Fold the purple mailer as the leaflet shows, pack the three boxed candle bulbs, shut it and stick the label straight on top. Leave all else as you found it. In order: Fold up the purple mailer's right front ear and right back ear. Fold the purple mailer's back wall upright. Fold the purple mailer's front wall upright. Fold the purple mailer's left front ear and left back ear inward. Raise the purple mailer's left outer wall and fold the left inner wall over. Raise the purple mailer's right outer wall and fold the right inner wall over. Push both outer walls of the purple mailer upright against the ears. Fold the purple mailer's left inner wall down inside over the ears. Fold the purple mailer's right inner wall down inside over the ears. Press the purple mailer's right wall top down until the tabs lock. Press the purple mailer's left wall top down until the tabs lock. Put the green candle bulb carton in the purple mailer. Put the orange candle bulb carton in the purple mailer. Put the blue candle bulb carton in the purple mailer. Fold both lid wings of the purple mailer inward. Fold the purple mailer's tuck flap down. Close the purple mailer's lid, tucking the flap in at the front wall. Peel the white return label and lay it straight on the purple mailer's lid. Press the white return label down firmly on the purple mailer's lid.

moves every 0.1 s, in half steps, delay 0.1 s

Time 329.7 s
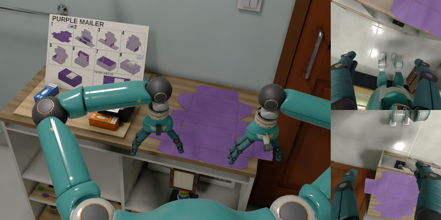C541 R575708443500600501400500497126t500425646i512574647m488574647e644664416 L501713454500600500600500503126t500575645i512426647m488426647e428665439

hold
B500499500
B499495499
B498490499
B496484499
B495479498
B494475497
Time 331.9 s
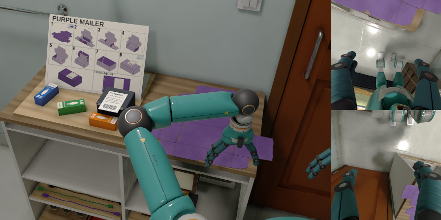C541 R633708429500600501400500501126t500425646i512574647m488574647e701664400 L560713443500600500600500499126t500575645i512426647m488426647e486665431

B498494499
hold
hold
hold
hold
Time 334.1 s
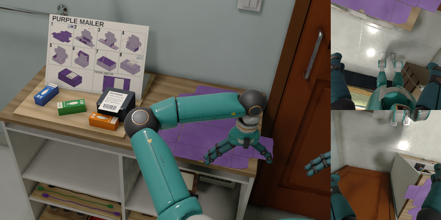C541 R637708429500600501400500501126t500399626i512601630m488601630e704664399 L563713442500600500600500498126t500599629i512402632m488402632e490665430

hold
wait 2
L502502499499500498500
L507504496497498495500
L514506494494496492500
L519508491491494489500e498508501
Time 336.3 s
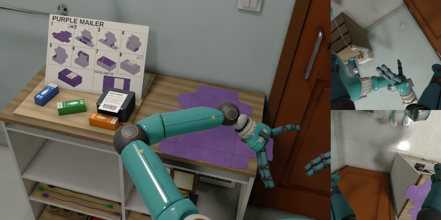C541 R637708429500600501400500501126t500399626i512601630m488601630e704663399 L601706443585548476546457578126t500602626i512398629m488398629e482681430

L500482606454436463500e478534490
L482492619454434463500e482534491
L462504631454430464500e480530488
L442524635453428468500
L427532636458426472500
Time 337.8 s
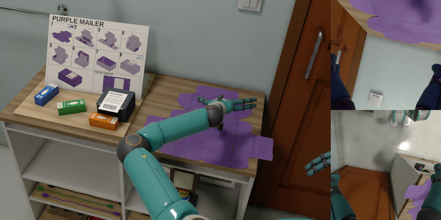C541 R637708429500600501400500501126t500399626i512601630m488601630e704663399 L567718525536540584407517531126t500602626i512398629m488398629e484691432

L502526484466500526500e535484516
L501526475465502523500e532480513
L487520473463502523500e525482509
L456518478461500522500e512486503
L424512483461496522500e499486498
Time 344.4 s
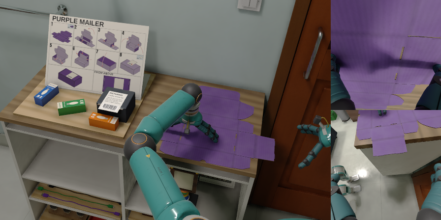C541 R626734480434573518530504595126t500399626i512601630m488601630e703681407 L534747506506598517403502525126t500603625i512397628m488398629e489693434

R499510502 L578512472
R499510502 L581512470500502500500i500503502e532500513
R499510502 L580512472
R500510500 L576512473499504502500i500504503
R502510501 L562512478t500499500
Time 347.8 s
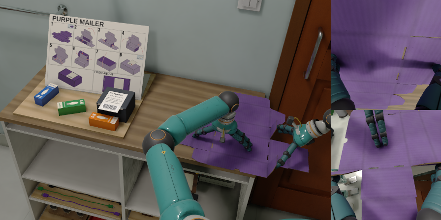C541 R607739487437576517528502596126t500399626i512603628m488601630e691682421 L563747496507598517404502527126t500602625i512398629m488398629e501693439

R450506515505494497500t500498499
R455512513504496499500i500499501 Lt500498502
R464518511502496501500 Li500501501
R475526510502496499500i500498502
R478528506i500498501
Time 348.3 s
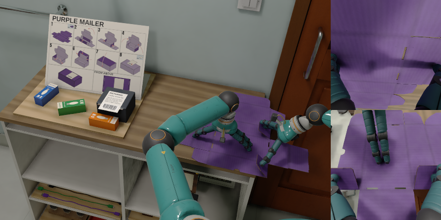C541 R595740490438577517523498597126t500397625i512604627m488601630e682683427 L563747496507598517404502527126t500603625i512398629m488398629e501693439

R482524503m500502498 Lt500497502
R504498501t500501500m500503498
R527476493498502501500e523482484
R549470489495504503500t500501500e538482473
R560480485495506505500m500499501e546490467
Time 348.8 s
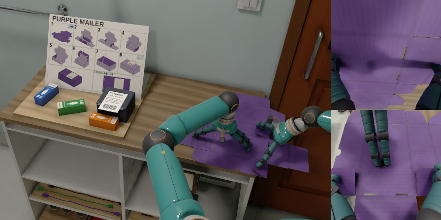C541 R594741490438577517523497597126t500398626i512601629m488604628e681683428 L563747497507598517404502527126t500602625i512397628m488398629e501693439

R560502485494508507500e544504469
R554522486494508507500e540508469
R541544488494506507500
R525554492496504507500
R513540497 Li500503502
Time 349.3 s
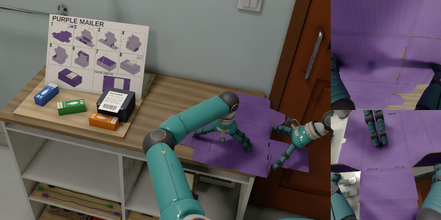C541 R608743486435574518529503596126t500399626i512601629m488603628e692684420 L563747496507598517404502527126t500602625i512397628m488398629e501693439

hold
R500500500
hold
hold
R486512505 L501516498501500504500
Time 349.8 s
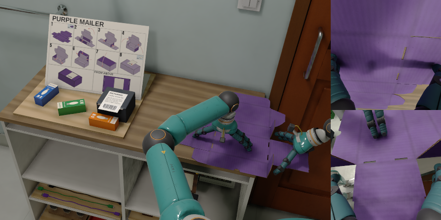C541 R609748486434573518530504595126t500399626i512601629m488603628e693687419 L563747496507598517404502527126t500602625i512398629m488398629e501693439

R473524509499502502500 L500518500500500506500
R466530509 L500520500500500508500
R470526510501500502500 L498522499501500511500i500502501
R473516509504500509500
R473502509504500516500 Li500502502
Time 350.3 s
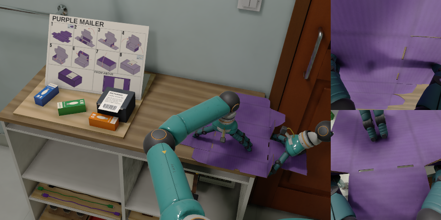C541 R603753488433572518530504595126t500399626i512601629m488603628e689690423 L563747497506598517404501527126t500602626i512397628m488398629e502692439

R479488507505500520500 L501522498
R482476505505500520500i500502499m500498501
R482468505506498516500
R482462505506498514500i500502499m500498501 Lt500499501i500504503
R482458505506498514500t500498499
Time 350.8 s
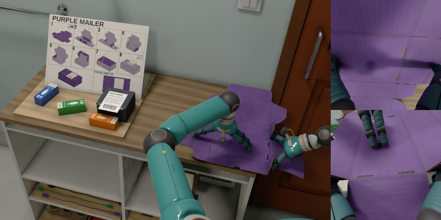C541 R600751489423561521530505595126t500399626i512603628m488601629e691697421 L562747497506598517404501527126t500601626i512396627m488398629e502693439

R482456503508498515500i500499500 Li500505504
R482454503510498515500i500498501m500502498e505502497
R484456504512496516500i500497502m500503498e505506495 Lt500499501
R484458504512496516500i500498501 Li500505504
R484464504510496515500
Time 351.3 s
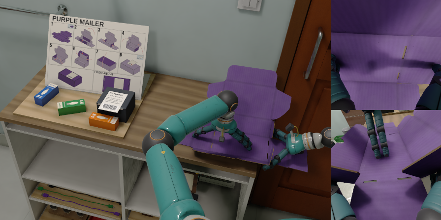C541 R599744489415548524528503596126t500397625i512603628m488600630e694701418 L562747497507598517404503527126t500602625i512397628m488398629e501693439

R487476503
Rt500501500
hold
Ri500502498
R491492502500500500500i500500499m500495503
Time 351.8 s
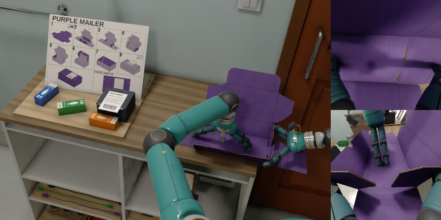C541 R598740489412541524527500596126t500398625i512600630m488603628e695704417 L562747497506598517404501527126t500602625i512397628m488398629e502693439

R493492502i500499500m500486509
R495494503i500501500
R495492503i500502499m500487508e497502503
R498492501m500490507e500504500
R499492502i500499500m500487508
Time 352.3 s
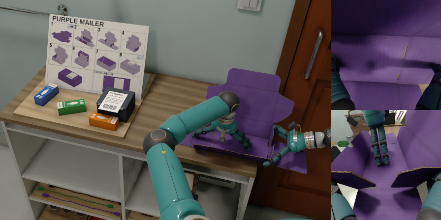C541 R598739489412540524526500596126t500398626i512601629m488590637e695705417 L562747497506598517404501527126t500602625i512397628m488398629e502693439

R499490502i500499500m500488507
R500490500t500504503i500497502m500498500
R500492500t500505504i500499501m500501498
R500492500t500507506i500497502m500500499
R502492501t500506505i500496503m500497502
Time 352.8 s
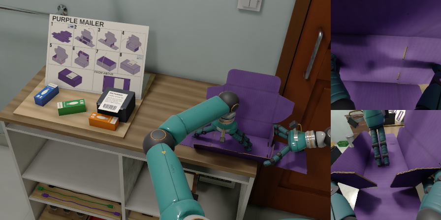C541 R598739489412540524526500596126t500400627i512598631m488584640e695705416 L562747497506598517404501527126t500602625i512397628m488398629e502693439

R504492501i500495504m500495503
R504494501i500495504m500494503
R504494501t500504503i500495503m500494503 Lt500498502
R504494501t500504503i500496503m500494503
R504494501t500505503i500496502m500494503 L501520496502500509500i500505504
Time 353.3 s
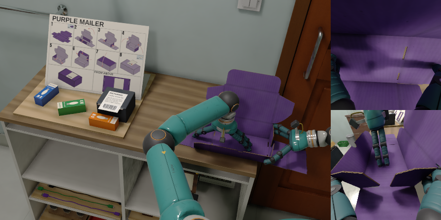C541 R599737489412540524526500596126t500405631i512594634m488581642e696704416 L562747497506598517404501527126t500602625i512397628m488398629e502693439

R504496499t500505503i500496502m500493503 L501518496500500506500
R502496499t500505503i500495502m500493503
R502496499t500507504i500493503m500490504 L501516498501500504500
R504496499t500506504i500494503m500490504 L501514498
Rt500509506i500491504m500487505 L501514498499500502500i500504503
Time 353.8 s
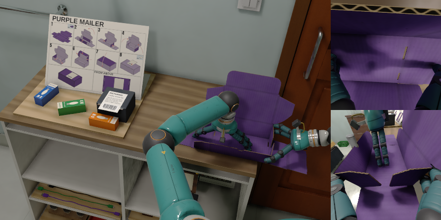C541 R600736489412540524527500596126t500410634i512587638m488577644e696704415 L563747497507598517404502527126t500603625i512398629m488398629e501693439

R502498501t500509506i500492504m500487505
Rt500510506i500492504m500487505 L501514498
Rt500510506i500493504m500487505
Rt500516508i500488506m500481503 Li500503502
Rt500515507i500488506m500479503
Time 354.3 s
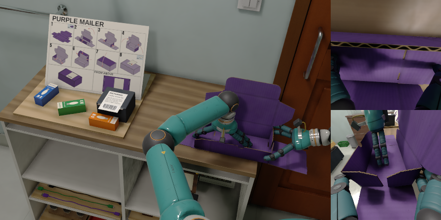C541 R601736489412540524526500596126t500419640i512577643m488569648e697703415 L563747497507598517404502528126t500603625i512399629m488398629e501693439

Rt500517507i500486506m500476502 Lt500497503i500502502
Rt500517506i500487505m500475501
Rt500515505i500487504m500476500
Rt500511505i500492503m500481501 Lt500496503i500502502
Rt500508504i500496502m500485501
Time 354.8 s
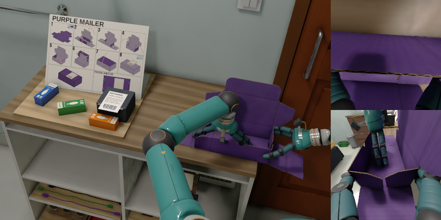C541 R601736489412540524526500596123t500425645i512566649m488565647e697703415 L563747496507598517404502528126t500603625i512398628m488398629e501693439

Rt500506503i500499501m500488501
R494504500500498500500t500505502i500501500m500490501 L499512498499496502500
R491504502500494500500t500505502i500501500m500491501 L494512492499492502500i500504503
R486504505501490498500t500504502i500501500m500492501 L487512488499488502500
R479502507501486498500i500501500 L482512483499484502500
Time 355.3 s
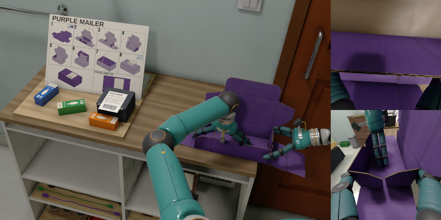C541 R601736489411540522524500597126t500422644i512570648m488566646e696704415 L562747496506598517404502526126t500602625i512397628m488398629e501693439

R477502508501482498500t500504502m500493502 L477514479499480502500
R473502509500480500500t500504502 L473514476499476502500
R470502510500476500500i500500499 L472514474499474502500e472496490
R468504510500474500500m500493501 L470514473499474502500
R466504509500476500500 L473514472498474501500
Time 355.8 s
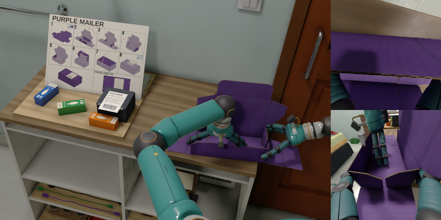C541 R596736490409540507508500600126t500421644i512573647m488566646e687707422 L557747491504598518400502510126t500602625i512398629m488398629e494692436

R466504511501476498500i500501500 L473514472497472503500
R468504512501476498500e430514535 L474514474497474503500
R468504510500478500500t500504502 L478514475499476502500
R471504507500482500500m500493502 L479514478499480502500
R476502504500486500500 L484514483498484501500
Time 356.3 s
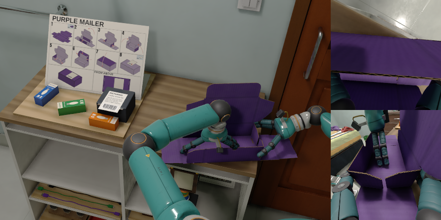C541 R588736493409540487486500599126t500421644i512574647m488566645e671710431 L550747485500598518401502488126t500602625i512398629m488398629e487692433

R481504503500490500500 L489514487497488503500
L494514492i500502502
hold
hold
L499512498499498502500
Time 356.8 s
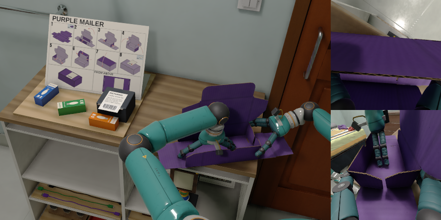C541 R586736493411540480479500598126t500421644i512574647m488566645e663709434 L548747482498598518402502480126t500602625i512397628m488398629e485692432

hold
hold
L499488496t500492507i500510506m500508505
L496462493498498499500t500488511i500514510m500513509
L486436484497494497500t500488510i500513508m500513508
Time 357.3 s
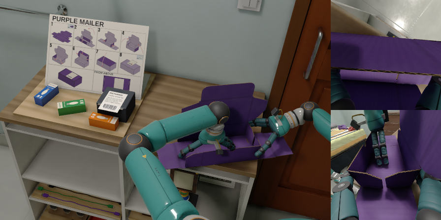C541 R585736493411540480478500598126t500421644i512574647m488566646e663709434 L547745482498598517402502480126t500598629i512402631m488401631e485691432

R500502500 L473424470496488493500t500488509i500512508m500512508
L466424464493482488500t500494504m500509505e456462471
L462432465490478485500t500495504i500506504m500506504e457468469
L466452472486474482500t500496503i500506504m500505504e460478470
L472470482485472479500t500496503m500504503
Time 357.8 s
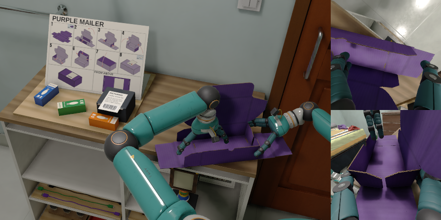C541 R585736493411540480478500598126t500421644i512574647m488566646e663709434 L540727474506599512407510465126t500585639i512416641m488416640e476683427

L477482487485470477500t500493503i500506503m500505502
L478488490487470478500t500481507i500516506m500515505
L477492492487470480500t500499500i500500499m500501500
L479492492487472480500t500504498i500497498m500497499
L479496492487472480500i500492497
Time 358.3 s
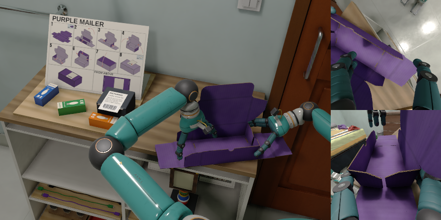C541 R585736493411540480479500598126t500421644i512574647m488566646e663709434 L534723470523597503423521440126t500574645i512426645m488425645e467682419

L479496494487470478500
R500502500 L476498496487470478500
L476500496487472480500
L474502495487472480500
L472502496487472478500
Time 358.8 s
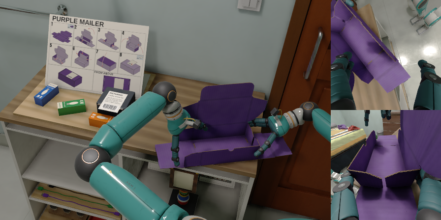C541 R585736493411540480479500598126t500421644i512574647m488566646e663709434 L529722468542591501446525419126t500581641i512419643m488420643e459683411

L469504500487472478500
L468508502487472480500
L466510503487470480500
L464512503487470478500
L464512503487472478500
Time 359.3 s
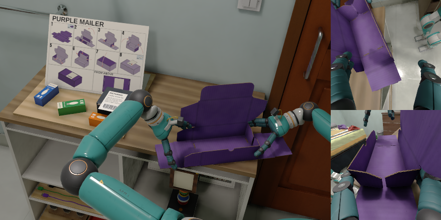C541 R585736493411540480478500598126t500421644i512574647m488566646e663709434 L520723468558581504475522406126t500581641i512419643m488420643e452684401

L464512503487472478500
L466514503487472480500
L467514506487472480500
L476518510487470480500
L489522518487470478500
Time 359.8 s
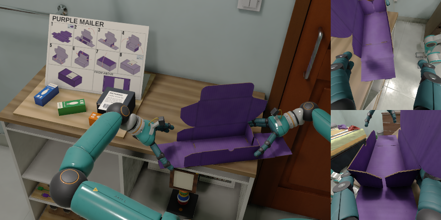C541 R585736493411540480478500598126t500421644i512574647m488566646e663709434 L512726470571569512505512401126t500581641i512419643m488420643e448683392

L512530530487472478500e501514504
L527536538489474480500e507520521
L521524529493484488500
L508508510
L502500501500498500500
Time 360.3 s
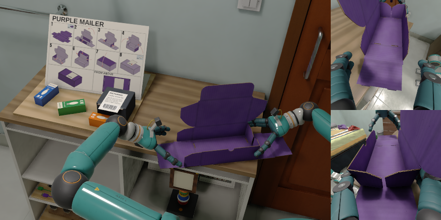C541 R585736493411540480478500598126t500421644i512573647m488566646e663709434 L515733477578559522526501404126t500581641i512419643m488420643e448687393

L500500500
hold
L501500502t500495503i500504502m500503502
L515502512500504500500t500487504i500512504m500511504
L528504520500506500500
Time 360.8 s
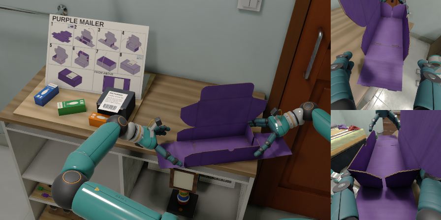C541 R585736493411541480478500598126t500421644i512573647m488566646e663709434 L515733477578559522527501404126t500579643i512421644m488421643e448687393

L535506518i500510502m500510502
L534506511500502500500t500498501i500512501m500512501
L531506507i500512500m500513500
L529506506t500498500i500512500m500512500
L520502503t500491500i500506500m500512500
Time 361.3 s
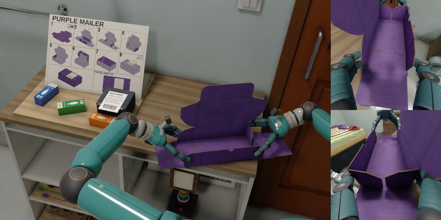C541 R585736493411541480478500598126t500421644i512573647m488566646e663709434 L524734481579559520524500403113t500570646i512439647m488440647e451691400

L510502501t500489500i500496500m500512500
L504500499t500499500i500495500m500512500
L504500501t500497501i500506500m500504500
L504500501t500484503i500519501m500510501
Lt500467501i500529500m500517500
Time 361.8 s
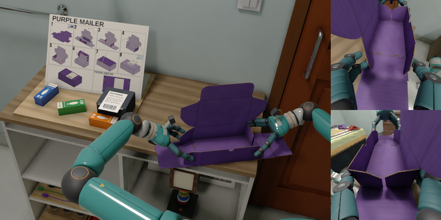C541 R585736493411541480478500598126t500421644i512573647m488566646e663709434 L526734481579559520524501403099t500564646i512442647m488452646e452691401

L504500501t500466500i500526499m500521499
Lt500475497i500527495m500524495
L504500501t500483494i500521495m500519495
L504500501t500483493i500522495m500519496
L504502501i500514498m500514499
